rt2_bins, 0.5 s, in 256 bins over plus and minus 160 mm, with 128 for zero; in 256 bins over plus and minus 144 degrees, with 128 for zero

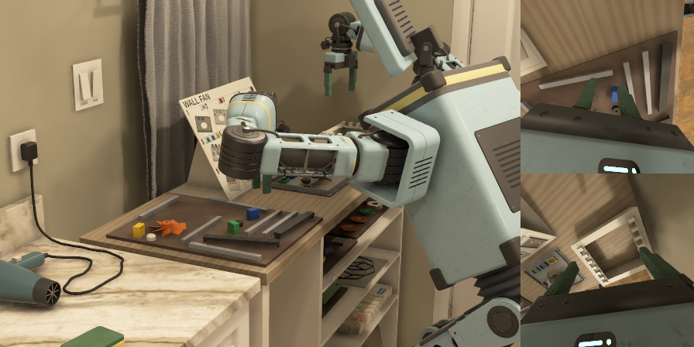R 659 -314 215, 0 0 -100, 0 -100 0, 110. L 424 295 81, 0 -1 -100, -97 23 0, 39. Base. Camera -960 1743 706, 66 -69 -28, -72 -69 0

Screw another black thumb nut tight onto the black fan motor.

0 128 128 128 128 128 128 0 109 200 119 128 128 152 165 128 128 128
